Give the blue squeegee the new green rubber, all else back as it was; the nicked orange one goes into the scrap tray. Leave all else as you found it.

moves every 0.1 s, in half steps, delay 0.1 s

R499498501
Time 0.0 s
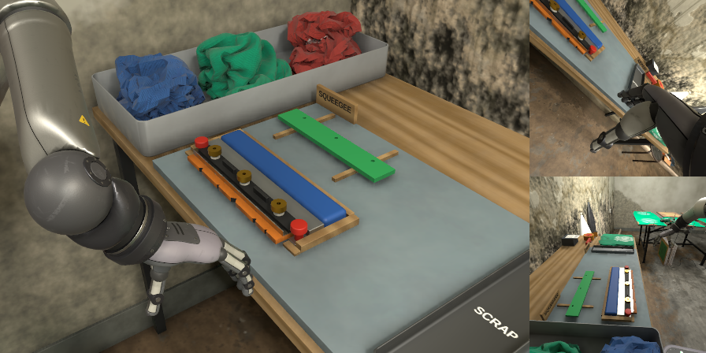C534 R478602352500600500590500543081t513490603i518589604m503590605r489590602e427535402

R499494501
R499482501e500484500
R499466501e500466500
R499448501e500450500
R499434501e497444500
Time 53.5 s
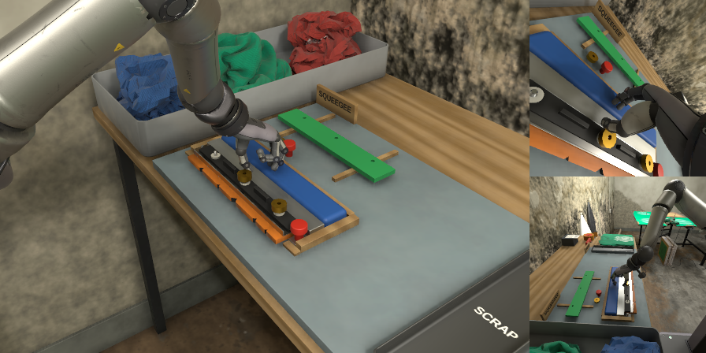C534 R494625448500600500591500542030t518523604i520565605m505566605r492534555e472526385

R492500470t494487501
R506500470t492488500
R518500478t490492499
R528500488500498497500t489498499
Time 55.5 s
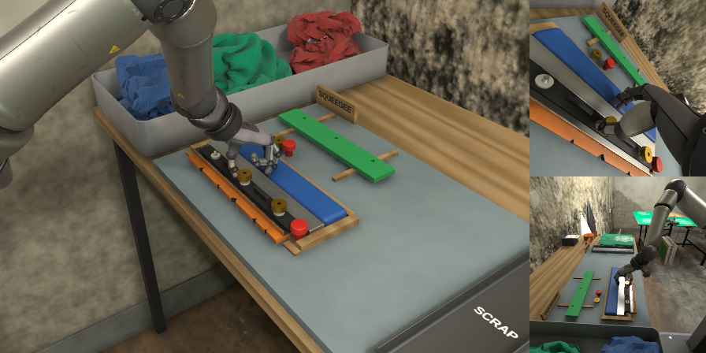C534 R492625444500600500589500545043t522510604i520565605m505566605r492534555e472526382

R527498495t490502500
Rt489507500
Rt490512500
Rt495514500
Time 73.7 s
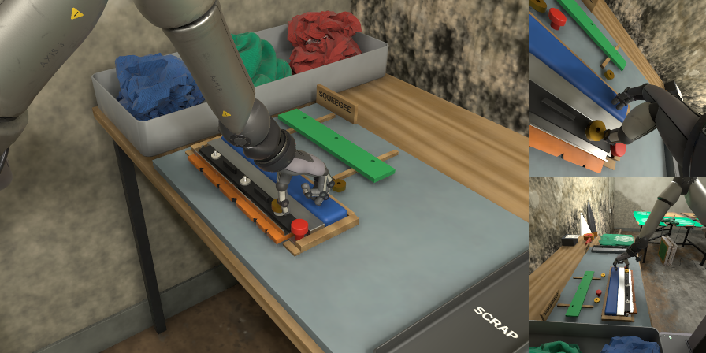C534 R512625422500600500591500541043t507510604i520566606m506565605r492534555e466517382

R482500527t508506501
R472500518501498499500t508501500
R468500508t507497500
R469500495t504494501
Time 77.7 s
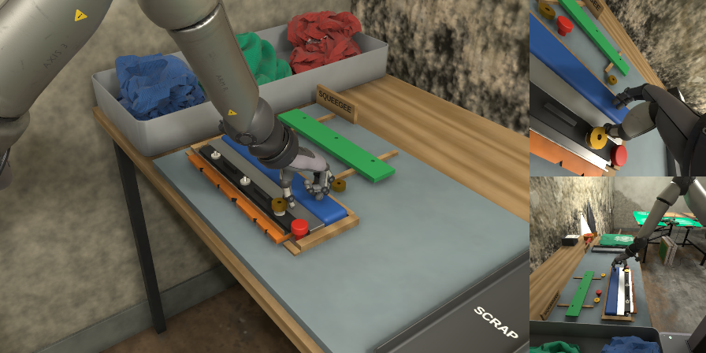C534 R512624425500600500588500547034t510519604i520566606m506565605r492534555e466518382

R469500509t507494501e497498500
R466500498t505492501e500496489
R469502487499498499500t502490500e502496477
R474502478t499490500
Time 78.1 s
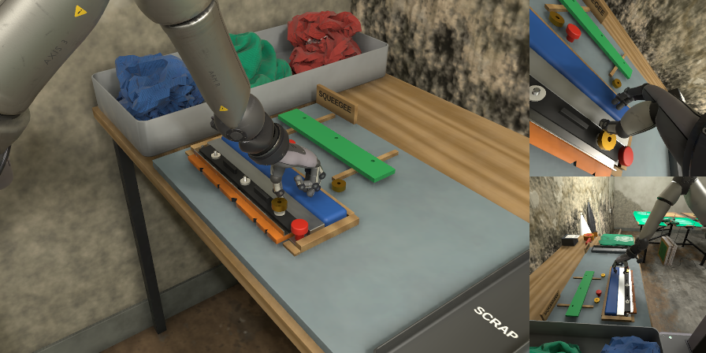C534 R509624426500600500588500547034t519519604i520566606m506565605r492534555e465517383

R484502473t496490500
R497500472t494492500
R508500474t492494500
R519498480500498500500t491497500
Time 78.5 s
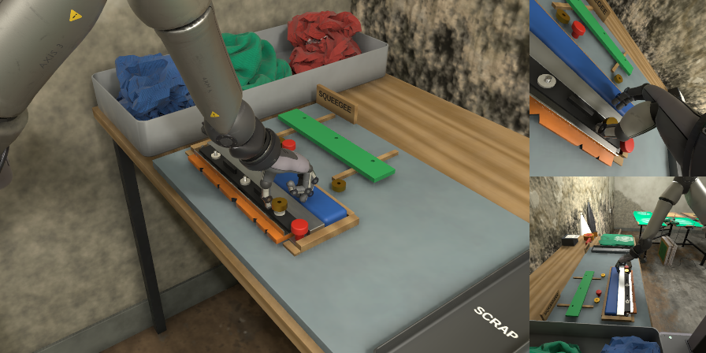C534 R506625423500600500588500548045t520508604i520566606m506565605r492534555e466517379

R527498490t491501500
R530498501t492505500
R527498512t494509500
R520500522t498511500
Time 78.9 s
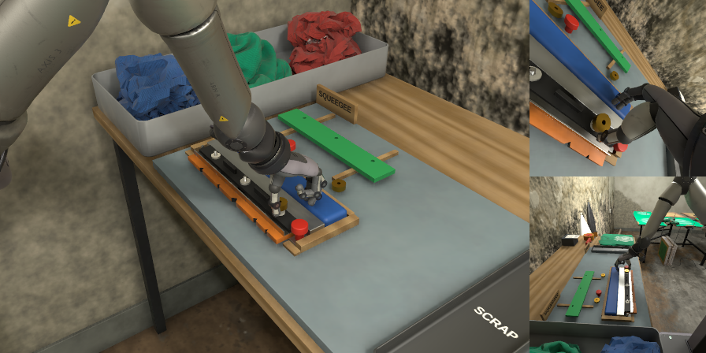C534 R510624421500600500588500548049t508504604i520566606m506565605r492534555e467517377

R509500528t502510500
R495500528500498500500t505507500
R485498524t507504500
R475500518t507500500
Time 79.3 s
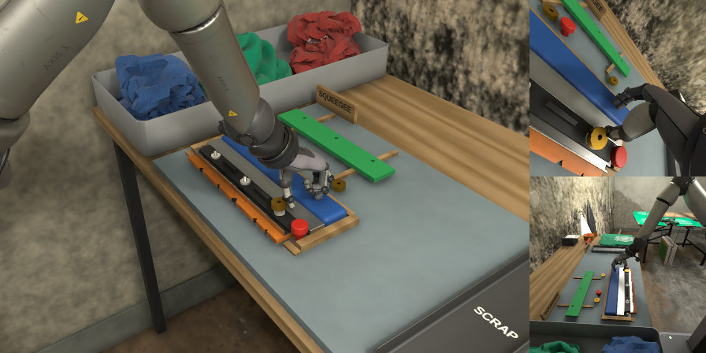C534 R512624425500600500587500549036t507517604i520566606m506565605r492534555e467518381

R469500509t507497501
R467502496t506494501
R470502485t503491502
R475502477500498500500t500490501
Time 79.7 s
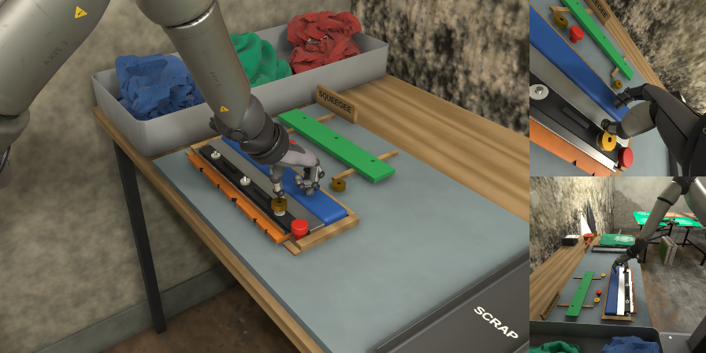C534 R508624427500600500587500549033t517520604i520566606m506565605r492534555e466517383

R485500472t497490501
R499500472t495493500
R511500474t493497500
R519500483t493501500
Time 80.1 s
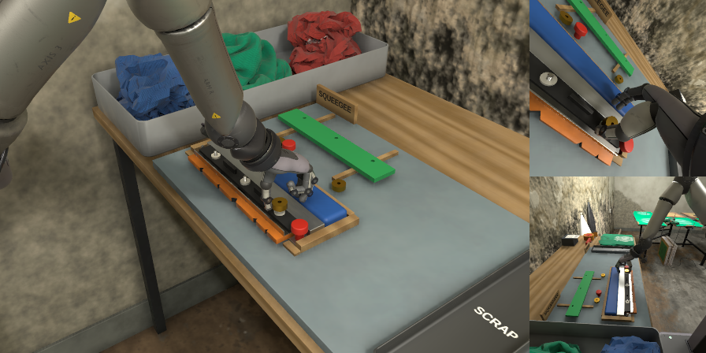C534 R506625423500600500587500550046t516507605i520566606m506565605r492534555e466517378

R525498494499498499500t495504500
R526498505t497506500
R523500516t500507500
R516500524500498500500t503507500
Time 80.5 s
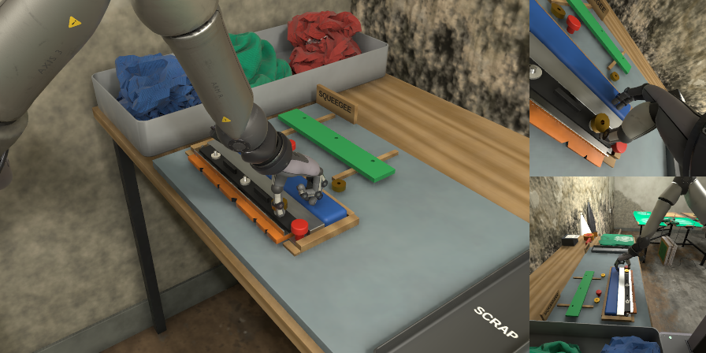C534 R510624421500600500586500551046t508507604i520566606m506565605r492534555e467517377

R508500530t505507500
R495500528t507505500
R484500526t508503500
R475500518t507499500
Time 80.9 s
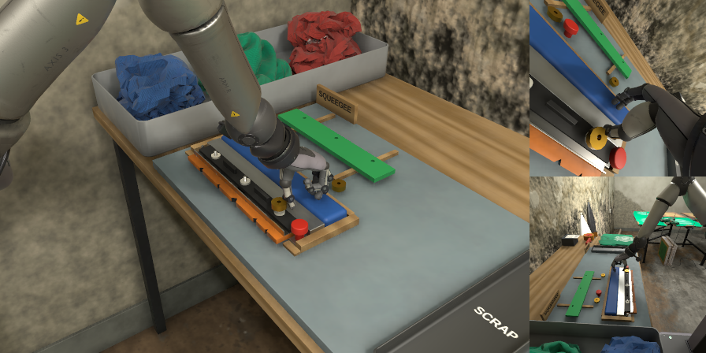C534 R512624425500600500586500552035t509518604i520566606m506565605r492534555e467518381

R468500508500500500500t506496501
R466500495t503494501
R470500485500498500500t501492501
R478502476t497492501
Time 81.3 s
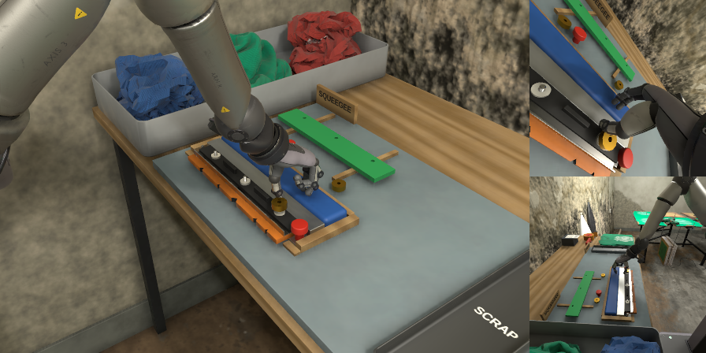C534 R508624427500600500586500552035t519518604i520566606m506565605r492534555e466517382

R488502472t495493500
R495500476t494495500
Rt493499500
Rt493502500
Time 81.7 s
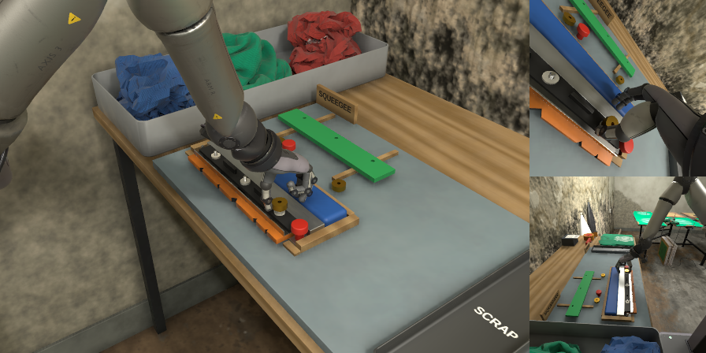C534 R506625423500600500585500552046t516507605i520566606m506565605r492534555e466517378

Rt495504500
Rt497506500
R499500501t499507500
Rt501508499
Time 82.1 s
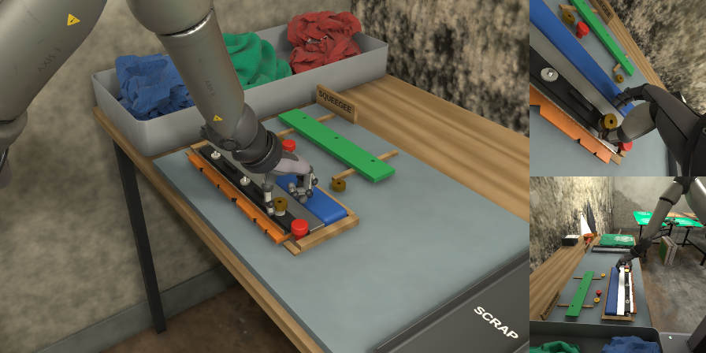C534 R506625422500600500585500552046t509507605i520566606m506565605r492534555e466517377

Rt502508499
Rt502508499
R499498501t503509500
R493496499
R487494493500504500500t503505500i500499500m499499500
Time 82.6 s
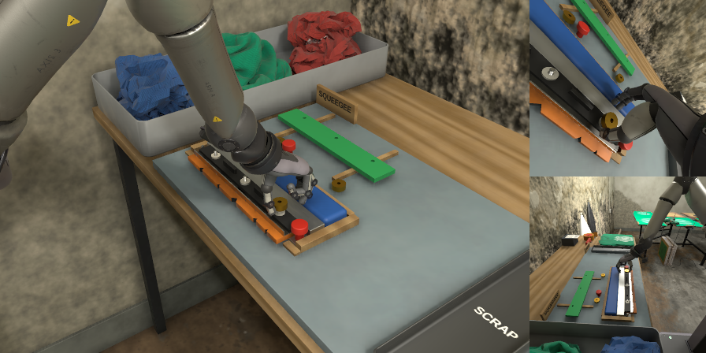C534 R506625422500600500585500552044t510509604i520566606m506565605r492534555e466517377

R483494492500506500500t503507499i499497499m499497499r500500499
R483496492500506500500t502510499i499494499m500495499r500500497
R486496495500506500500t501513498i499492499m500492498
R491498497500506500500t501508499m500495499
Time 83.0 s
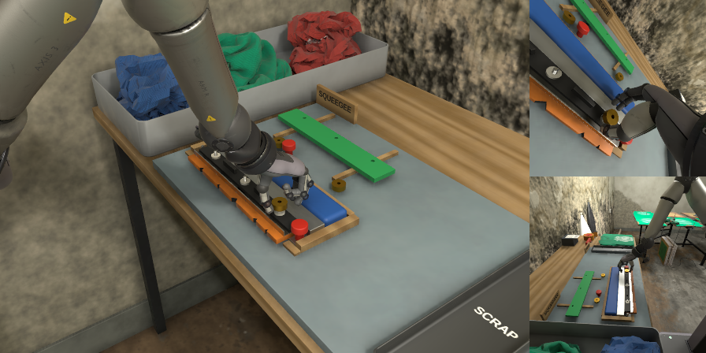C534 R504624421500600500586500550034t513516604i520563605m505563605r492534554e465516376

Rt501508499i500495499m500495499r500500498
R500496503t500507499r500500498
Rt500509498i500495499m500495499r500500498
Rt501510498i500495500m500495500r500500498
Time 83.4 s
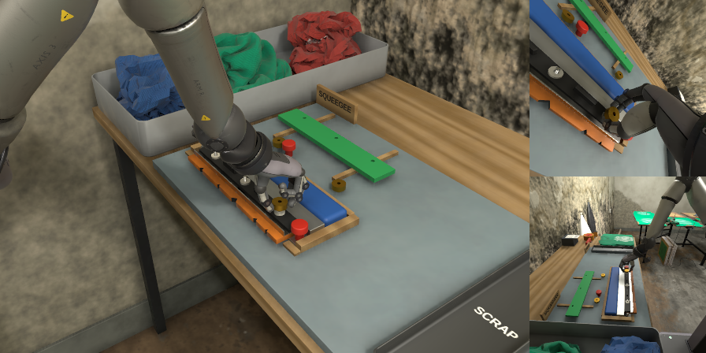C534 R503624420500600500588500548022t513522603i519556604m505556604r492534552e465515376

Rr500500498
Rt501511497i500495499m500495499r500500498
Rt501512497i499494499m500495499r500501498
R499498501500496500500t501513497
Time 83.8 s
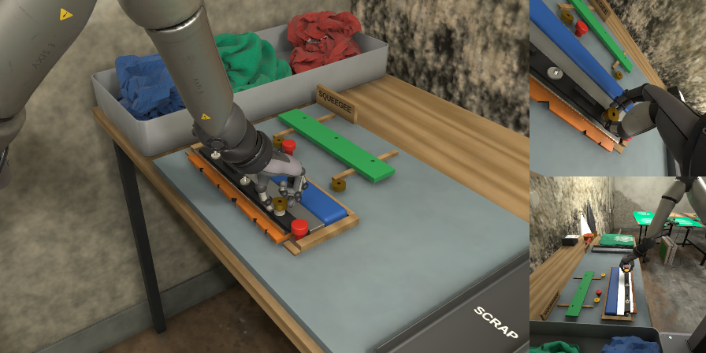C534 R503624420500600500588500548020t513522604i520555605m505555604r492534549e464515377

R499498501500478500500
R499498501500460500500t501511498i500496499r500501499
R499498501500446500500t501508498i500497499m500497499
R499496501499444499500
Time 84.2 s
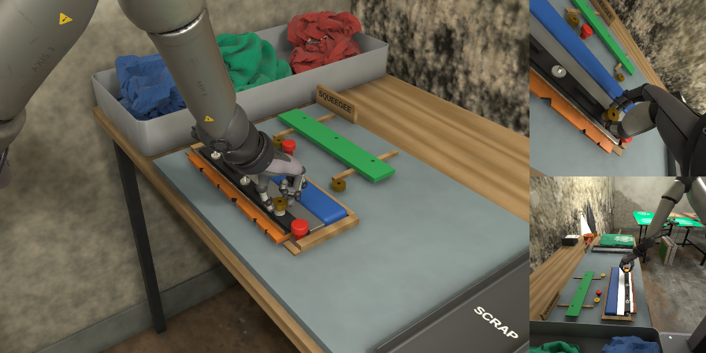C534 R503623420500600500583500556019t513522604i520554605m505554605r492535548e465516373

R499492501499450499500t502509498r499501499
R499490501500460500500
R499486501500476500500
R499486501500488500500
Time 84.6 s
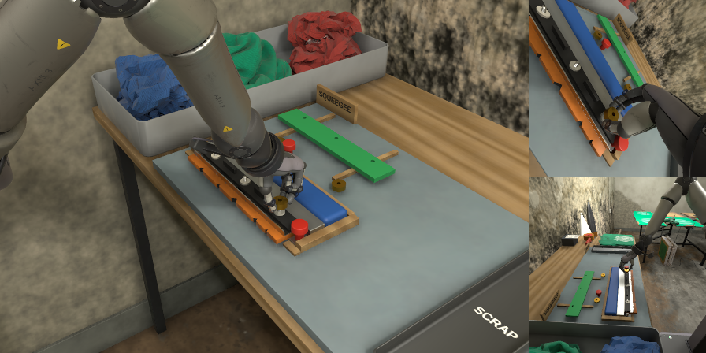C534 R503623420500600500563500577020t514522604i520555605m506555605r491536547e467518365

hold
hold
hold
hold
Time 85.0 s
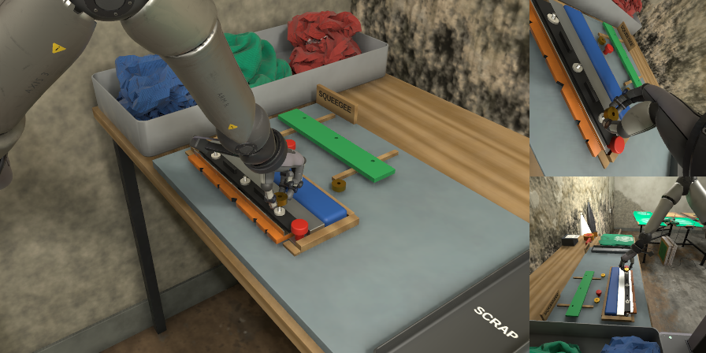C534 R503621420500600500559500581020t514523604i520555605m506555605r491536546e467518363

R497494500
R500492503
R512492508500508500500
R529494514500518500500
R549498524500532500500
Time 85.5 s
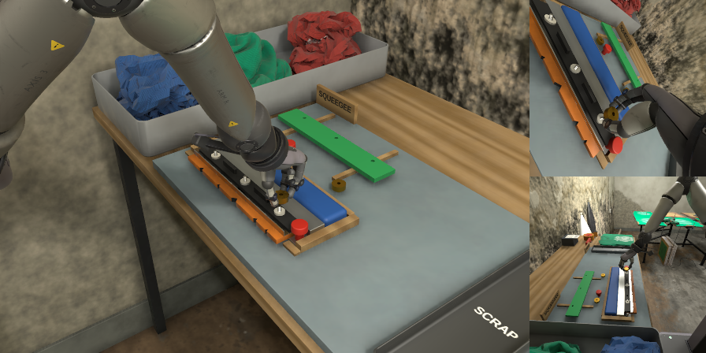C534 R504620421500600500561500579020t514523604i520555605m506555605r491536546e466518363

R566498532500544500500
R582498539500554500500
R593498545500562500500
R600500546501566499500t500509498i499495499m500495498
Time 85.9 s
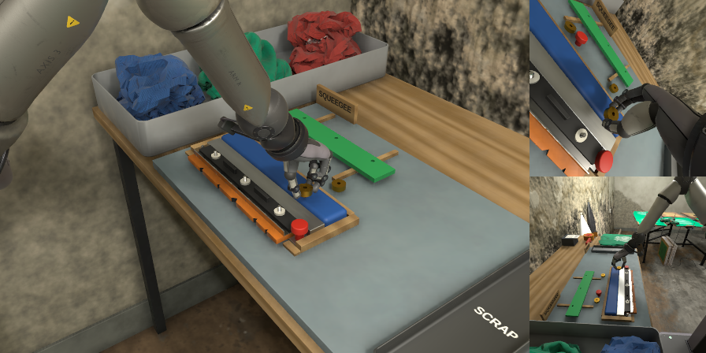C534 R515620425499600500578501562020t514523604i520555605m506555605r491536546e466517376

R600502549500566497500t500510498
R584518545500554497500t500512497i499494499m499494498
R563534538500542497500i499494498
R536546526t501514496i499492498m499492497
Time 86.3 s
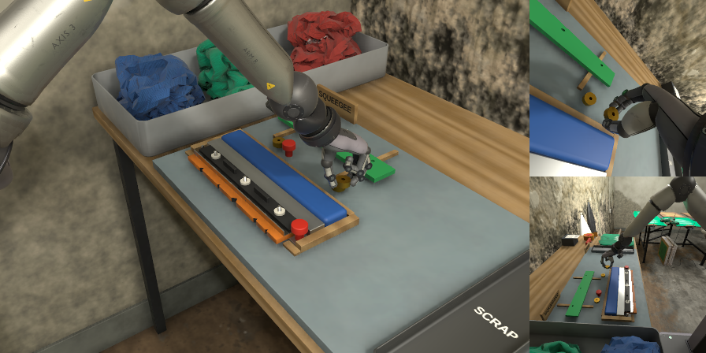C534 R531622432499600499595501532019t513523604i520555605m505555605r491536546e462523403

R516548512501512499500
R506536503t501512497i499493499m500494498
R500524500501502499500t501507498i499496499m500496499
Rt500503500i500499500m500499500
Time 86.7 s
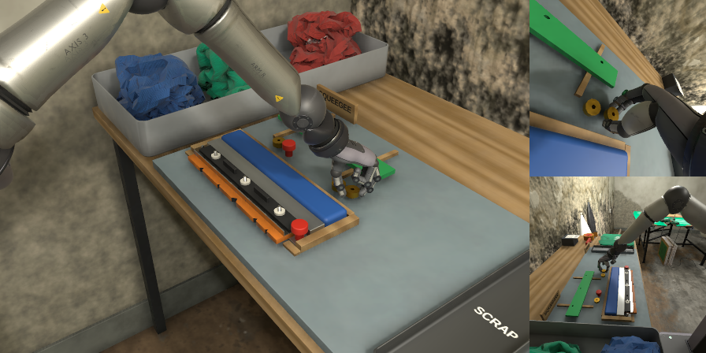C534 R534630435500600500597500524019t513523604i520554606m505554605r491536546e462532412

R497502500t500499500i500501500m500501500
Rt500498500i500502500m500502500
Rt500497500i500504500m500503500
Rt500496500i500504500m500504500
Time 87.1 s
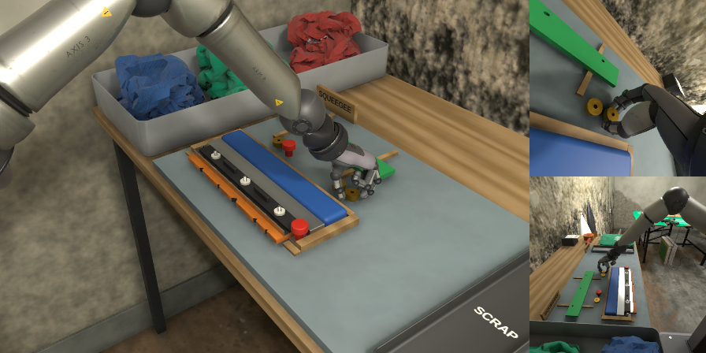C534 R534631435500600500597500524023t513520605i520556606m505556605r491536546e463533412

Rt500495500i500506500m500506500r500499504
Rt500497500m500505500r501497505
Rm501504500r501498506
Rr501499505
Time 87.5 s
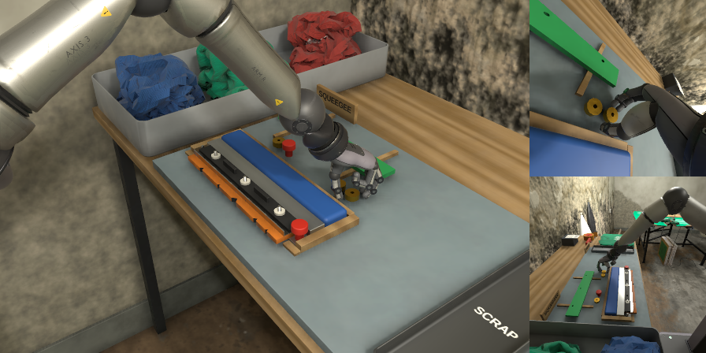C534 R534630435500600500597500524033t513516605i520562606m505562605r491534550e463533412

Rr500500504
hold
hold
R497488500r500500501
R497478500
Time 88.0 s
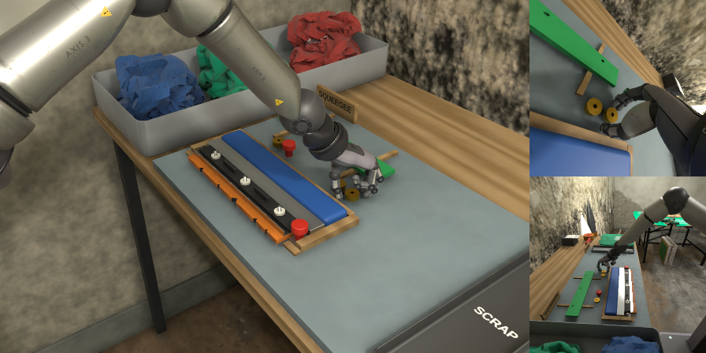C534 R534630435500600500597500524034t513516605i520563606m506563605r492534555e463533412

R497464500
R494454494500498497500
R478448476501492493500
R457452453505484486500
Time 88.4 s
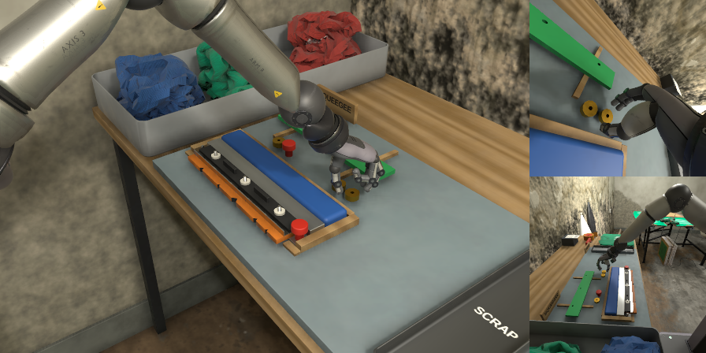C534 R534626435501600500597499524034t513516605i520563606m506563605r492534556e461530411

R433464428509476479500
R415480413512468473500
R407490412513464469500
R406494419515462467500
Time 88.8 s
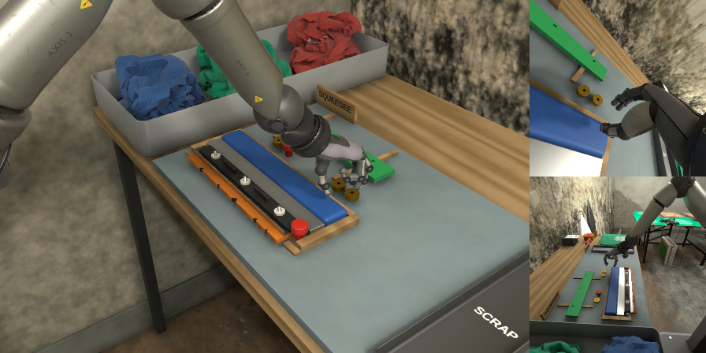C534 R527620424510599504593489534034t513516605i520563606m506563605r492534556e466519387

R416498431514466471500
R429504444512472479500
R451512461508482486500
R471518478
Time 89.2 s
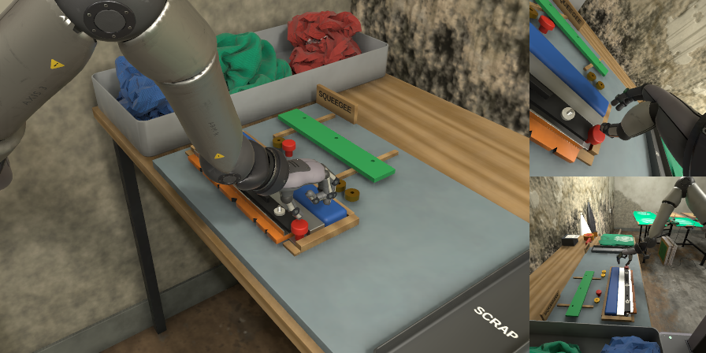C534 R514620412525596515582471550034t513516605i520563606m506563605r492534556e468522356

R487516490
R494510497500498500500
hold
hold
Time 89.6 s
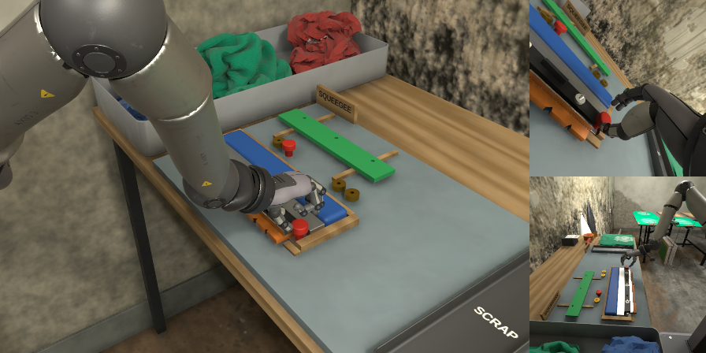C534 R510622409527595518579467552034t513516605i520563606m506563605r492534556e469525350

hold
hold
hold
R499512501
R499526501
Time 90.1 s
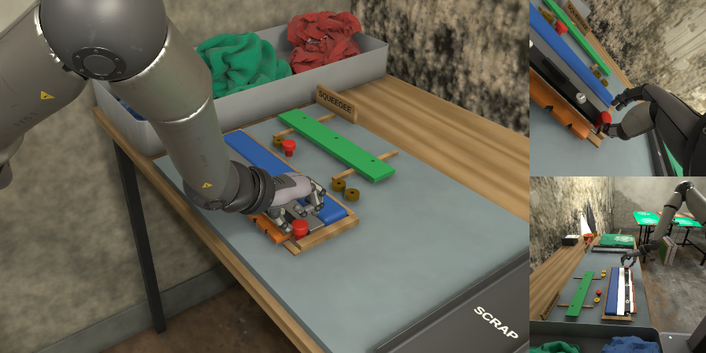C534 R510622409527595518579467553034t513516605i520563606m506563605r492534556e469525350

R500536500
R500536500
R499532501
R499528501t500504500i500495500m500496500
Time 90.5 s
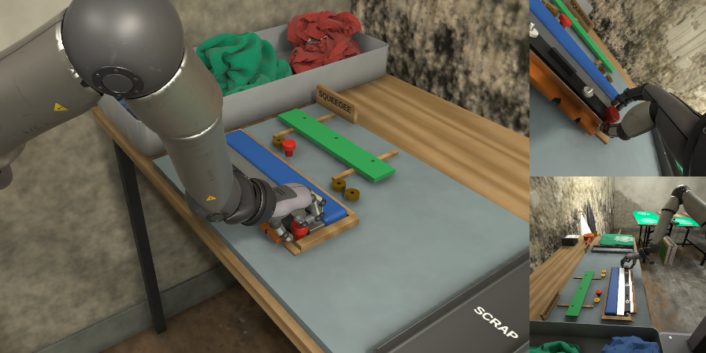C534 R510628409527595518579467553034t513516605i520563606m506563605r492534556e472529351

R497526500t500505500i500494500m500495500
R501528501i500494499m500495500
R501530501t500503500i500493499m500495500
R500532500t500503500i500494500m500495500
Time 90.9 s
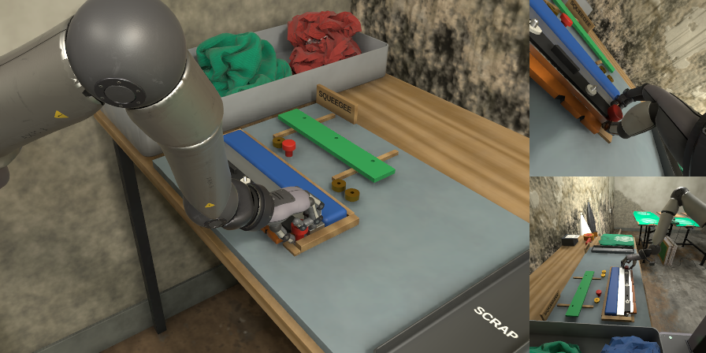C534 R510628409529594519578465552026t513521604i520560605m506561605r492534556e473532350

Rt500503500i500495500
Rt500504500
Rt500504500i500493500m500495500
Rt500505500
Rm500499500
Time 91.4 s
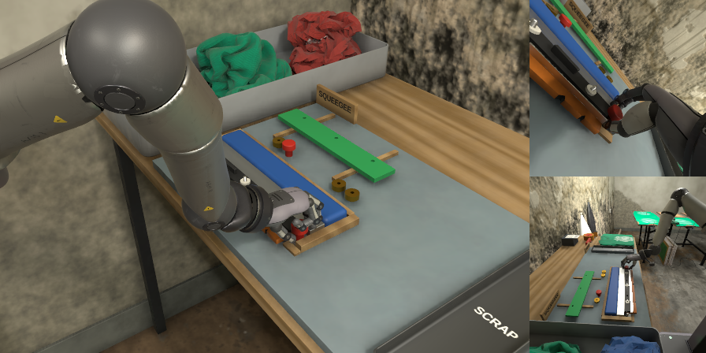C534 R510628409530593520578464552025t513522605i520559606m506561605r492534556e474533350

Rt500506500i500491499
Rt500507500i500490499
Rt500507500
R503530503490500510500t500509499i500488499
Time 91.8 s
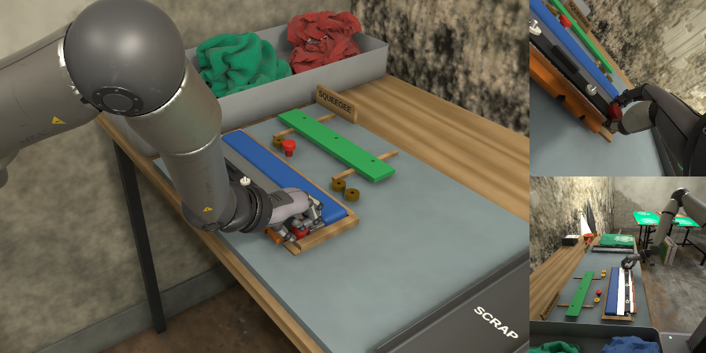C534 R510628409530593521578464551024t513524606i520560607m506561606r492534556e474533350

R504526504488500516500t500510499i500487498
R504524504485498519500i500486498
R504524504485498522500t500506498i499485498
R503524506485498522500t500506498
